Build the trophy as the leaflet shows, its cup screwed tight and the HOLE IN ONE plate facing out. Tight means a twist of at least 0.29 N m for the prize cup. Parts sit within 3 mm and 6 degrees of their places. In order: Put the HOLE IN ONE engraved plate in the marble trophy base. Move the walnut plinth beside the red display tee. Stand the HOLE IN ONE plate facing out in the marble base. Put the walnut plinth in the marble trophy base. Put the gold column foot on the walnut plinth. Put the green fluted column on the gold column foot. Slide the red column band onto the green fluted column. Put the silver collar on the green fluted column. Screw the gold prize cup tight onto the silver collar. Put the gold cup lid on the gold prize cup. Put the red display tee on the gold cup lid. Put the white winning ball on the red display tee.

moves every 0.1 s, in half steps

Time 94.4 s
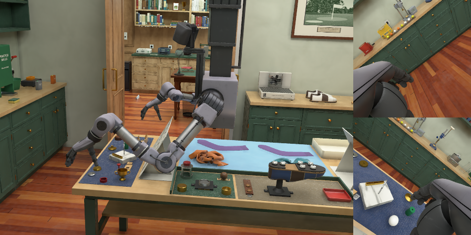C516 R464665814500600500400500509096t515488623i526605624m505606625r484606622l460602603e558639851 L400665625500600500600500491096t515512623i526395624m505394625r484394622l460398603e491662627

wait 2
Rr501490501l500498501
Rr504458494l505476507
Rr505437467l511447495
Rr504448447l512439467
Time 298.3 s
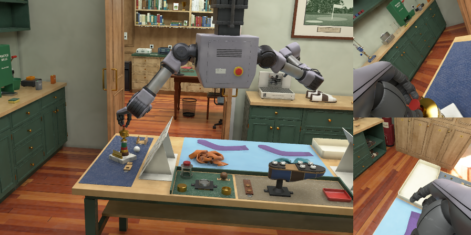C516 R695597843473588539595530499063t515493624i525599626m505544574r489540566l473538559e693584750 L423670792491600503581509442018t515470624i522437625m505437625r488458556l472460551e454616694

Lm500498500
Lt500505500i501494500m500494500
Lt500509500i501491500m500490500r500501505l500501504
Lt500512500i501489500m500489500l501502505
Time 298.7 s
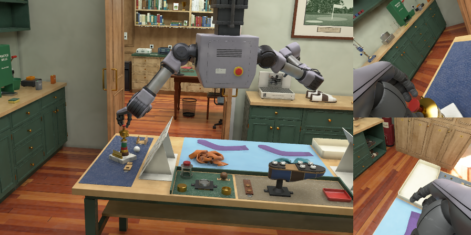C516 R695597843473588539595530499063t515493624i525599626m505544574r489540566l473538559e693584750 L423670792491600503581509442031t515476624i523430625m505430625r488459558l473461553e454616694

Lt500512500i501489500m500489500r500500506l501502506
Lt500512500i501489500m500489500r500501505l500501504
Lt500512500i501489500m500489500r500501505l500500503
Lt500510500i501490500m500490500
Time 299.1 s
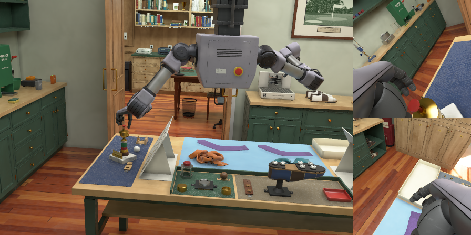C516 R695597843473588539595530499063t515493624i525599626m505544574r489540566l473538559e693584751 L423670792491600503581509442060t515491624i524416626m505416625r489460565l473462559e454616694

hold
hold
hold
L500498500
L500496500
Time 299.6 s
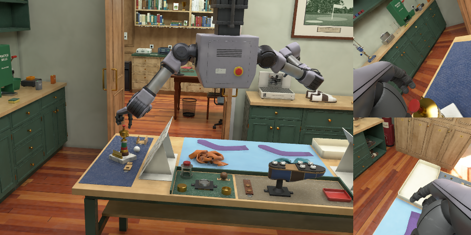C516 R695597843473588539595530499063t515493624i525599626m505544574r489540566l473538559e693584751 L423670792491600503581509442068t515495624i524411625m505412625r489460566l473462559e454616694

L504492509
L515488528500502500500
L529500553499506498500
L541522578498510496500
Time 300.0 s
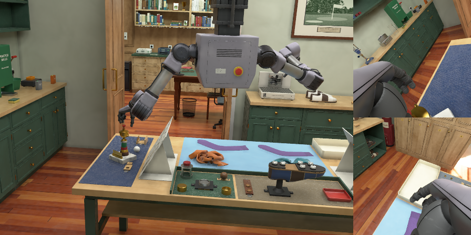C516 R695597843473588539595530499063t515493624i525599626m505544574r489540566l473538559e693584750 L427670799492600503579508440068t515495624i524411625m505412625r489460566l473462559e459621699

L547544591497514495500
L549560590497516495500
L542576575497518495500
L533594562497518495500
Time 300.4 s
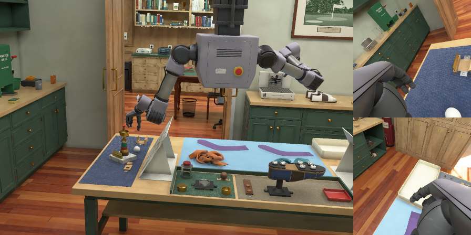C516 R695597843473588539595530499063t515493624i525599626m505544574r489540566l473538559e693584751 L437683817497600501572503430069t515495624i524411625m505412625r489460566l473462559e476632718

L522606543498518496500
L515612528498516496500
L509602514500512496500
L503582505501506497500
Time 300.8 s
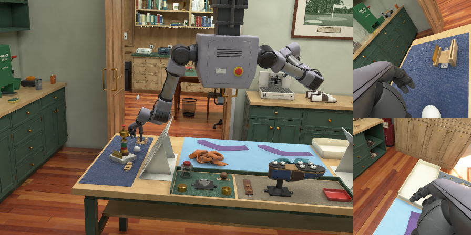C516 R695597843473588539595530499063t515493624i525599626m505544574r489540566l473538559e693584751 L440705823500600500564500423069t515495624i524411625m505412625r489460566l473462559e483633730

L497554499
hold
L498506496
hold
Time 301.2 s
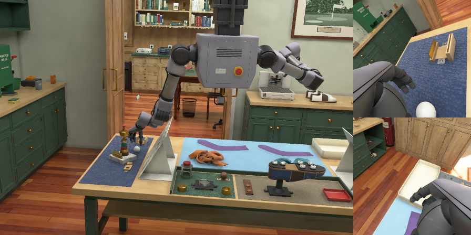C516 R695597843473588539595530499063t515493624i525599626m505544574r489540566l473538559e693584750 L440710822500600500564500423069t515495624i524411625m505412625r489460566l473462559e484633733

hold
hold
L498500501
hold
hold
L497500499
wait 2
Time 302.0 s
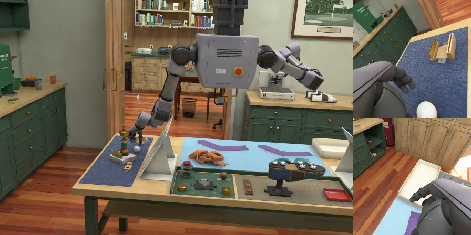C516 R695597843473588539595530499063t515493624i525599626m505544574r489540566l473538559e693584750 L439710822500600500564500423069t515495624i524411625m505412625r489460566l473462559e484633733

L502522499t500496500i500501500m500502500
L502544499498502501500t500493500i500505500m500505500
L502552499
L500546500t500494500i500505500m500505500
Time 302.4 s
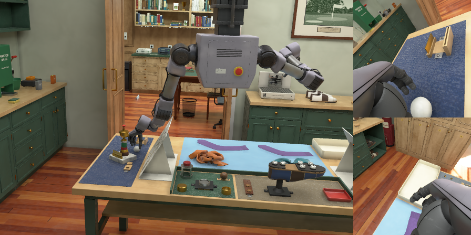C516 R695597843473588539595530499063t515493624i525599626m505544574r489540566l473538559e693584750 L440717822500600500563500423059t515490624i524415625m505415625r489460566l473462559e485632737

L500530500t500496500i500505500m500505500
Lt500496500i500505500m500505500
L500500500t500496500i500505500m500505500
Lt500496500i500505500m500505500
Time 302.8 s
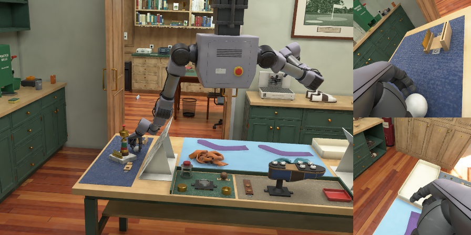C516 R695597843473588539595530499063t515493624i525599626m505544574r489540566l473538559e693584751 L440721822500600500563500423049t515485624i523421625m505421625r489460566l473462559e485631741

Lt500496500i500505500m500505500
Lt500496500i500505500m500505500
Li499505500m500505500
Lt500496500i499505500m500505500
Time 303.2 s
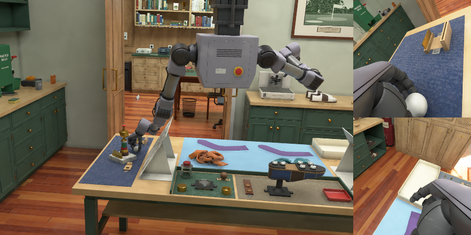C516 R695597843473588539595530499063t515493624i525599626m505544574r489540566l473538559e693584750 L439721822500600500563500423039t515481624i523426626m505427625r489460566l473462559e485631741

Lt500501500i500501500m500505500
Lt500497500i500502500m500501500
Lt500493499i500502499m500501499r500500497l500500498
Lt500494499m500500499
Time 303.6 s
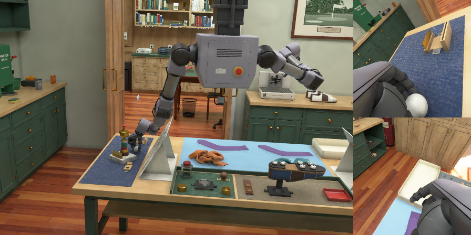C516 R695597843473588539595530499063t515493624i525599626m505544574r489540566l473538559e693584750 L439721822500600500563500423038t515482625i523428626m505429626r489460565l473462559e485631741

Lt500494499i500503499m500502499r500500497l500500497
Lr500500497
Lr500499498l500499498
hold
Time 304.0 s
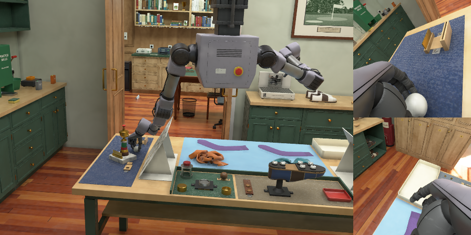C516 R695597843473588539595530499063t515493624i525599626m505544574r489540566l473538559e693584750 L439721822500600500563500423038t515481624i523427625m505428625r489459561l473462556e485631741

L500494500
L500484500
L500462500
L500438500i500504500r500500499
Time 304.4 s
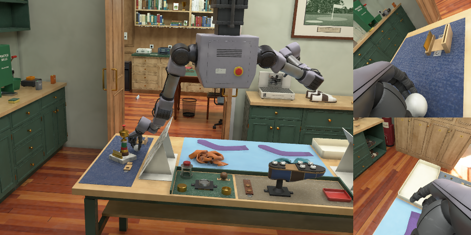C516 R695597843473588539595530499063t515493624i525599626m505544574r489540566l473538559e693584751 L440717822500600500564500423038t515481624i523427625m505428625r488459561l473461555e485632737

L500408500500494500500l500500499
L497386499500490500500t501494499m500503499
L494376492500482500500t501493499r500500499
L491370485499474498500
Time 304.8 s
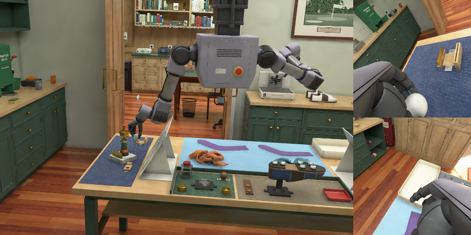C516 R695597843473588539595530499063t515493624i525599626m505544574r489540566l473538559e693584750 L439695822499600500569501428037t515481624i523428626m505429625r488459560l473461554e481633727

L483374473499468498500
L474382459500466500500
L463396440498464501500
L453408425497466499500
